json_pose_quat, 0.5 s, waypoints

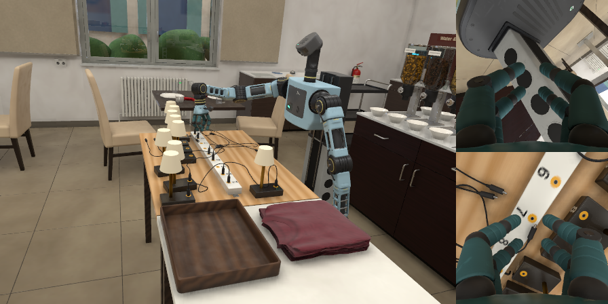R 574 -192 921, -9 15 -99, 83 56 1, 26, tips 18 -21 131, 19 21 131, -19 21 131, -19 -21 131. L -26 223 473, -10 -77 -63, 66 -53 53, 17, tips 19 17 131, 19 -17 131, -19 -16 131, -19 17 131. Base. Camera 966 1540 1465, -29 -89 -36, -96 28 7
{"right": {"position": [0.574, -0.192, 0.921], "rotation": [0.074, -0.467, -0.880, -0.045], "gripper": 0.026, "thumb": [0.018, -0.021, 0.131], "index": [0.019, 0.021, 0.131], "middle": [-0.019, 0.021, 0.131], "ring": [-0.019, -0.021, 0.131]}, "left": {"position": [-0.026, 0.223, 0.473], "rotation": [0.382, 0.852, 0.303, -0.194], "gripper": 0.017, "thumb": [0.019, 0.017, 0.131], "index": [0.019, -0.017, 0.131], "middle": [-0.019, -0.016, 0.131], "ring": [-0.019, 0.017, 0.131]}, "base": [0.000, 0.000, 0.000]}

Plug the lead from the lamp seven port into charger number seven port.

{"right": {"position": [0.586, -0.209, 0.916], "rotation": [0.180, -0.577, -0.786, -0.131]}, "left": {"rotation": [0.381, 0.852, 0.303, -0.194], "gripper": 0.018, "thumb": [0.019, 0.016, 0.131], "middle": [-0.019, -0.017, 0.131]}, "base": [0.000, 0.000, -0.001]}
